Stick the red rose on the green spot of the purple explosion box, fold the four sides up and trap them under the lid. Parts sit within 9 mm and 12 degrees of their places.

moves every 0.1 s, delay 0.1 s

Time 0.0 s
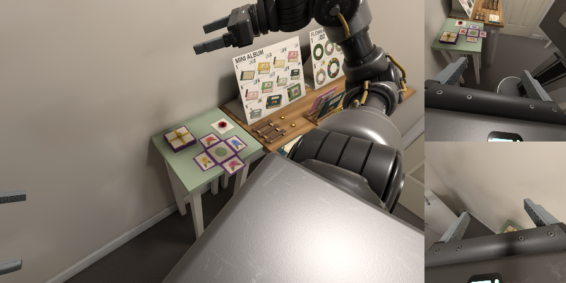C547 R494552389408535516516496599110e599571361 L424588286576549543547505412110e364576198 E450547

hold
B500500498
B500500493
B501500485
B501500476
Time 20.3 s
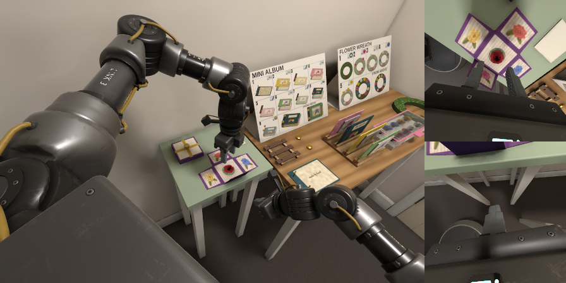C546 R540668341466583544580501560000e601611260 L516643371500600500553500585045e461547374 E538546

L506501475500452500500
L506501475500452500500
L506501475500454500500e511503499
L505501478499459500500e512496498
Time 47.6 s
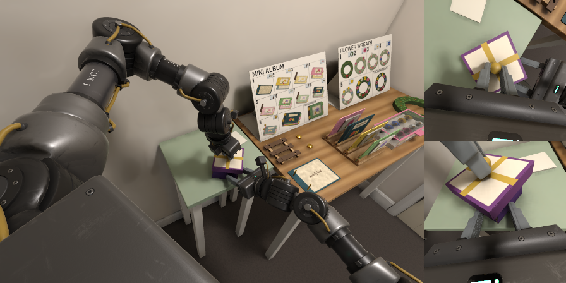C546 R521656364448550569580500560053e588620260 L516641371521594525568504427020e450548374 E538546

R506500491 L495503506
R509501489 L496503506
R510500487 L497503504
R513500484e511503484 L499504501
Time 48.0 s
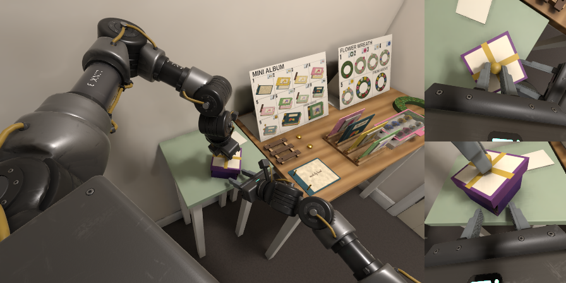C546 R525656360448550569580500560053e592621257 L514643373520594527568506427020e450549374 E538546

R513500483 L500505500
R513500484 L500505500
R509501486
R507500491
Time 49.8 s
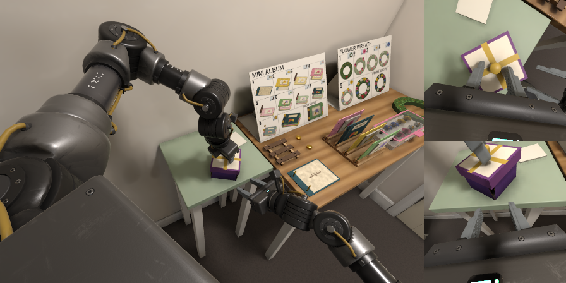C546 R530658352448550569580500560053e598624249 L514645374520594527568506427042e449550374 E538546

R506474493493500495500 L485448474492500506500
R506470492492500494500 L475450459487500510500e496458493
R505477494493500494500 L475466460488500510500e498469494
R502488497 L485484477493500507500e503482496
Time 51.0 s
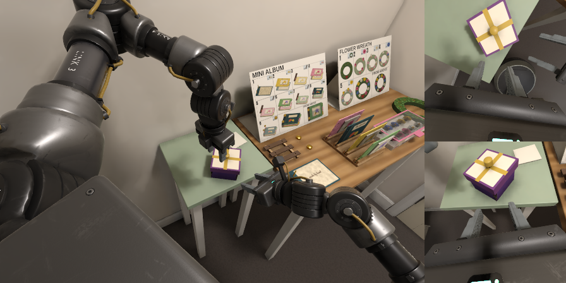C546 R533646349453562563580500560053e603615256 L505625359508599511568503426042e448534372 E538546

hold
hold
hold
hold
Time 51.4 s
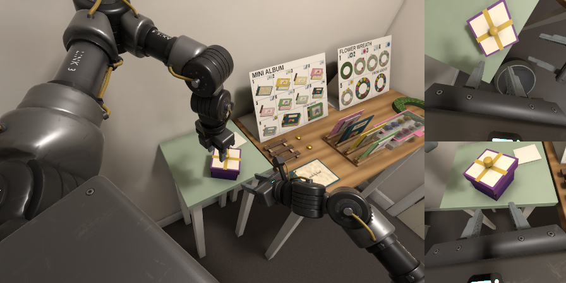C546 R533646349453562563580500560053e603615256 L505625359508599511568503426042e448534372 E538546

hold
hold
hold
hold
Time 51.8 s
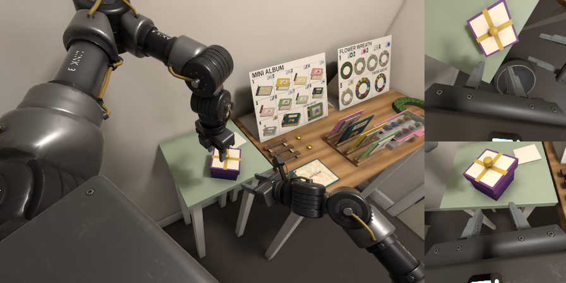C546 R533646349453562563580500560053e603615256 L505625359508599511568503426042e447534372 E538546

hold
hold
hold
hold
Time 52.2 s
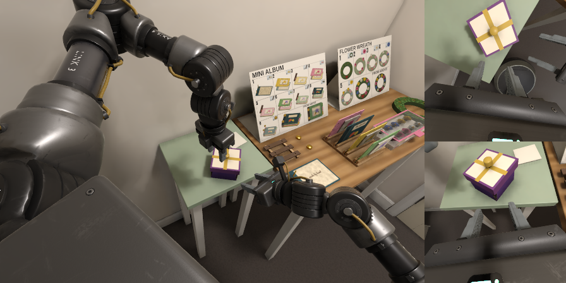C546 R533646349453562563580500560053e603615256 L505625359508599511568503426042e447534372 E538546

done
